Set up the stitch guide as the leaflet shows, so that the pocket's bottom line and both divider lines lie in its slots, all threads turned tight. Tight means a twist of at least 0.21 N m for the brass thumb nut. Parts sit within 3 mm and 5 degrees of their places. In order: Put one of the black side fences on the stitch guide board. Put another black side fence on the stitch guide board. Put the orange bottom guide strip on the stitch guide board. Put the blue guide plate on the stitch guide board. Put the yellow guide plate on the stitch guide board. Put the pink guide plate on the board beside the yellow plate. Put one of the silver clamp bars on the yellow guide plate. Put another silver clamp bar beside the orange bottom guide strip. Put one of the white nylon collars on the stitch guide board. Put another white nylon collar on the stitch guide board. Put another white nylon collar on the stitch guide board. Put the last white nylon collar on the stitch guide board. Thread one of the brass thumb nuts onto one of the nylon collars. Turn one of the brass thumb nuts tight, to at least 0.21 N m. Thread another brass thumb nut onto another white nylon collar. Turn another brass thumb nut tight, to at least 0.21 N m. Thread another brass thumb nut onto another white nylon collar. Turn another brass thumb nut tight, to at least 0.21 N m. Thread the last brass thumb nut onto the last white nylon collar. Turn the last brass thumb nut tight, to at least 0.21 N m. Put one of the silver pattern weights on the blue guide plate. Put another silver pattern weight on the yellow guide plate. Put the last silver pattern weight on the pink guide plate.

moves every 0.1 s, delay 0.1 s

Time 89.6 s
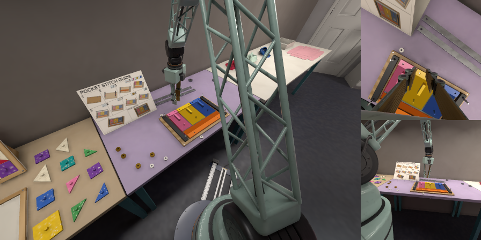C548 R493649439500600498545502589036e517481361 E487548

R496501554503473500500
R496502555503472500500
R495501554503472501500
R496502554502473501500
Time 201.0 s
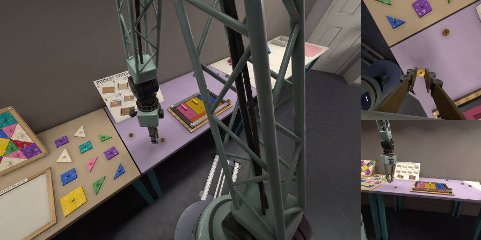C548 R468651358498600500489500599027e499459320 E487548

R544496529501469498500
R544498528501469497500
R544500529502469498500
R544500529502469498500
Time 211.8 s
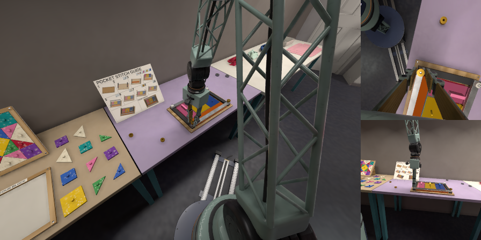C548 R521657392500600500429500570030e531465344 E487548

hold
R500500500500500500500
hold
R500500500500511500490
R500500500500528500500
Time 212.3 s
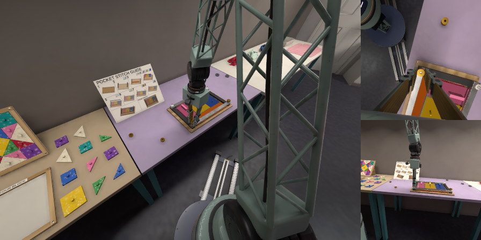C548 R521657392500600500428500570025e531465344 E487548

R500500500500539500500
R500500500500543500500
R500500501500543500500
R500500501500543500500
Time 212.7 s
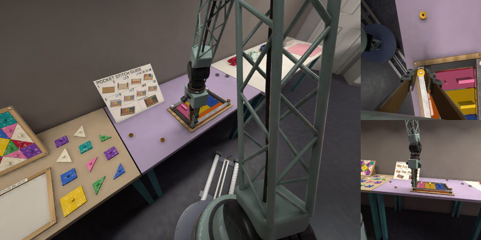C548 R521657392500600500470500595025e531465344 E487548

R500500501500543500500
R500500500500543500500
R500500501500542500500
R500500501500542500500
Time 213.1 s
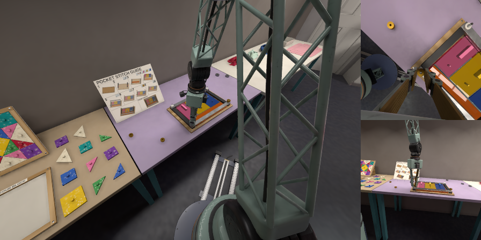C548 R521657392500600499532501595025e531465344 E487548

R500500501500542500500
R500500501500542500500
R500500501500542500500
R500500501500542500500
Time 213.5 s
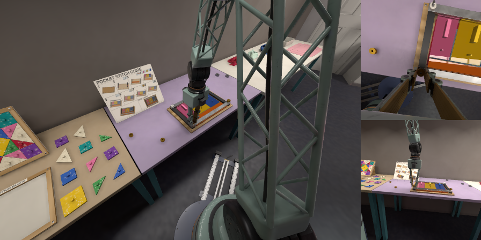C548 R521657392500600500581500559025e531465344 E487548

R500500501500541500500
R500500501500541500500
R500500501500541500500
R500500501500541500500
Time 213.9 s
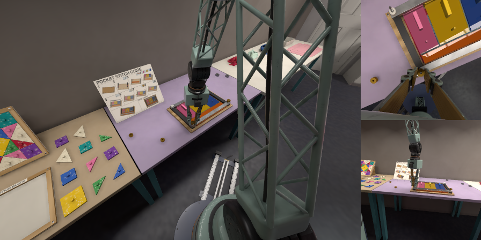C548 R521657392500600500600500502025e531465344 E487548

R500500501500541500500
R500500501500541500500
R500499501500542500500
R500499501500541500500
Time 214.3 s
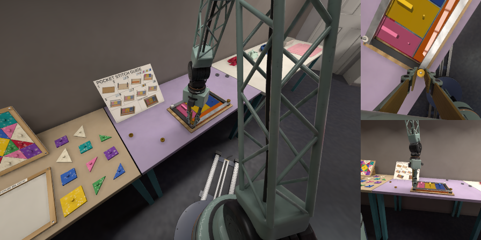C548 R521657392499600500584500445025e531465344 E487548

R500499501500541500500
R500499501500541499500
R500499501500541500500
R500499501500541500500
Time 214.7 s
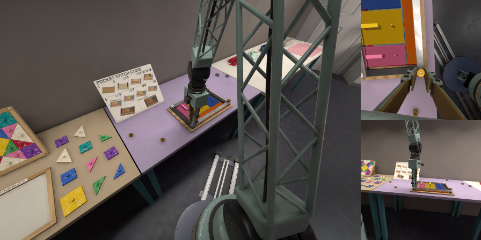C548 R521657392500600500538500407025e531465344 E487548

R500499501500542500500
R500499501500542499500
R500499501500541500500
R500499501500541500500
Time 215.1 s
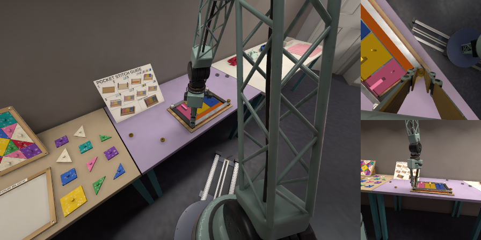C548 R521657392500600500478500403025e531465344 E487548

R500499501500541500500
R500499500500541500500
R500499501500541500500
R500499500500537500500
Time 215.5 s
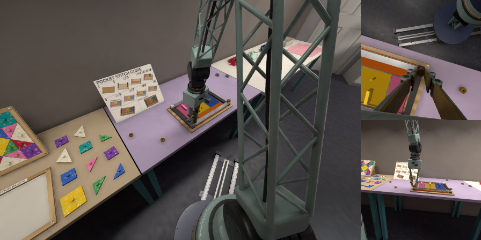C548 R521657392500600500427500432025e531465344 E487548

R500499501500521500500
R500499500500507500500
hold
hold
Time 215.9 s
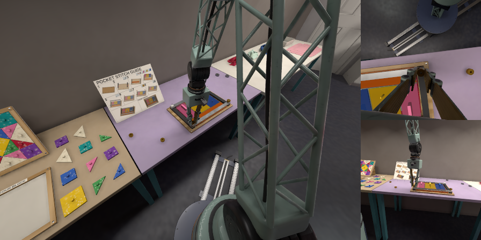C548 R521657392500600500408500461025e531465344 E487548

R500499500500500500510
R500499500500500500509
hold
hold
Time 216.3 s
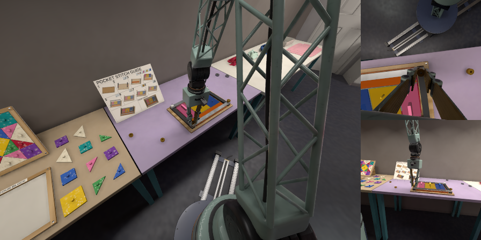C548 R521657392500600500408500461026e531465344 E487548

R500500500500497500500
R500501500500490500500
R500501500500481500500
R500501500500470500500
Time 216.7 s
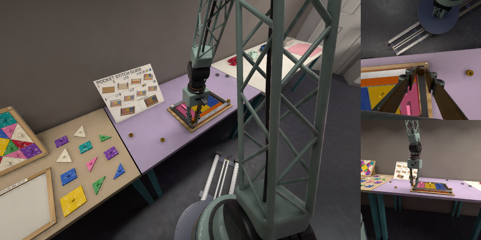C548 R521657392500600500410500455034e531465344 E487548

R500500500500462500500
R500500500500459500500
R500500500500458500500
R500500500500458500500
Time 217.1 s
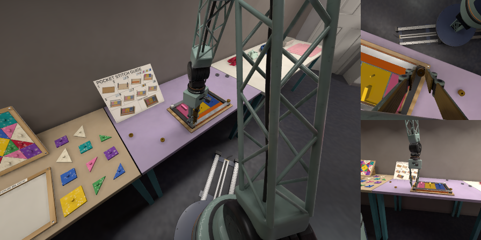C548 R521657392500600500443500418034e531465344 E487548

R500500500500458500500
R500500500500458500500
R500500500500459500500
R500500500500459500500
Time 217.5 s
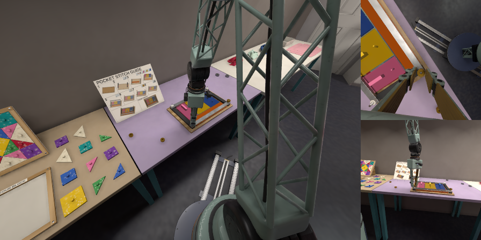C548 R521657392500600500501500400034e531465344 E487548

R500500500500458500500
R500500500500458500500
R500500500500458501500
R500500500500459501500
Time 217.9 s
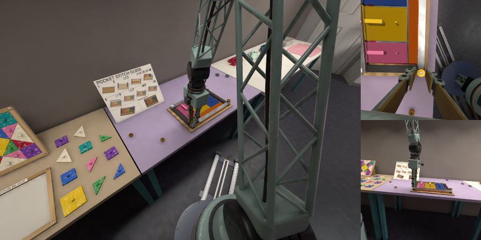C548 R521657392500600500558500419034e531465344 E487548

R500500500500458500500
R500500500500458500500
R500500500500458500500
R501500500500459500500
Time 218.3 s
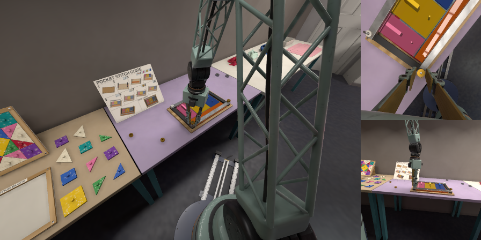C548 R521657392500600500595500467034e531465344 E487548

R500500500500459500500
R500500500500458500500
R500500500500458500500
R500500500500458500500
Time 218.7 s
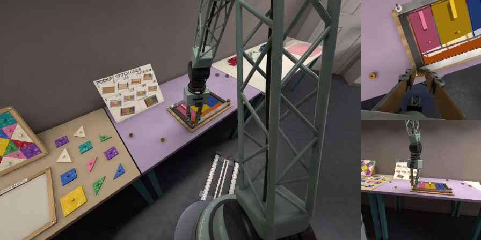C548 R521657392500600500596501527034e531465344 E487548

R500500500500458500500
R500500500501459500500
R500500500501459500500
R500500500500458500500
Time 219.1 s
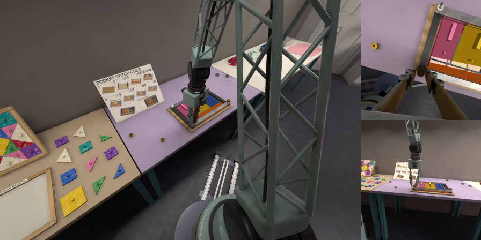C548 R521657392500600500563500578034e531465344 E487548

R500500500500458500500
R500500500500458500500
R500500500500459500500
R500500501500459500500
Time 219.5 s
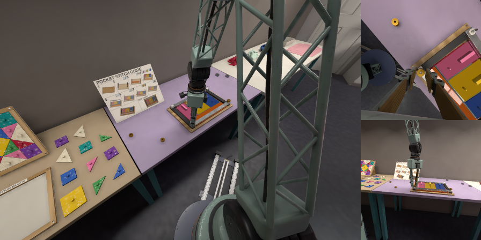C548 R521657392500600500507500600034e531465344 E487548

R500500500500459500500
R500500500500458500500
R500500500500458500500
R500500500500458500500
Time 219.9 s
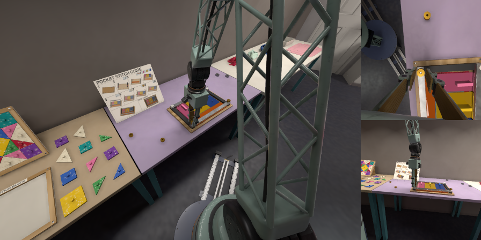C548 R521657392500600500448500586034e531465344 E487548

R500500500500458500500
R500500500500464500485
R500500500500479500500
hold
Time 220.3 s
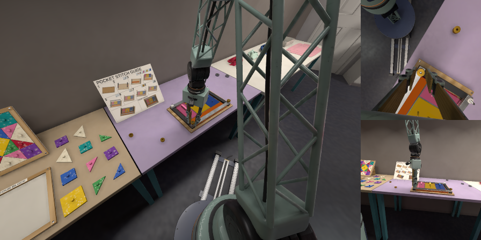C548 R521657392500600500410500543034e531465344 E487548

hold
hold
R500500500500500500500
R500500500500505500500
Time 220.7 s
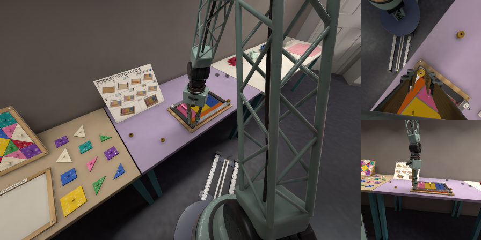C548 R521657392500600500407500537025e531465344 E487548

R500500500500521500490
R500500500500536500500
R500500500500542500500
R500500500500543500500
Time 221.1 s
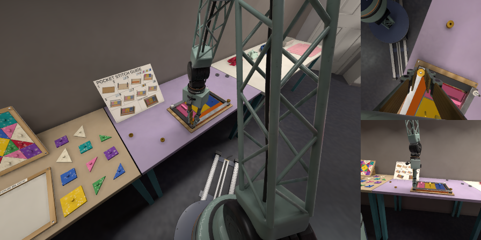C548 R521657392500600500426500567025e531465344 E487548

R499500500500543500500
R499500500500543500500
R499500500500543500500
R499500500500543500500
